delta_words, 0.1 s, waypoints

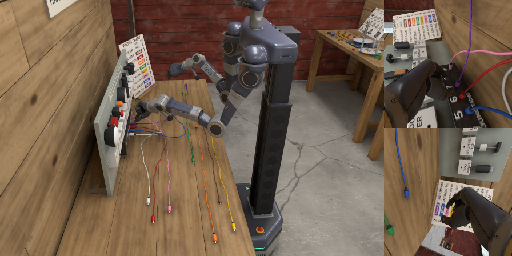R -131 762 1892, -37 64 67, -87 0 -49, 12, tips 15 28 125, 16 66 126, 6 44 74, -10 40 66, -21 39 59. L -304 831 1461, -76 65 -6, 9 0 -100, 12, tips 15 -28 124, 15 -66 126, 6 -43 74, -10 -40 66, -21 -39 60. Base. Camera 1733, 0 52 85, 100 0 0

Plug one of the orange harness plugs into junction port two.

R right 1 ccw 1t500500500i500500500m500499499r500500500l500500499 L right 46 up 28 near 10 ccw 6 open 1t500500500i500499500m500500499r500500500l500500500 B500500500
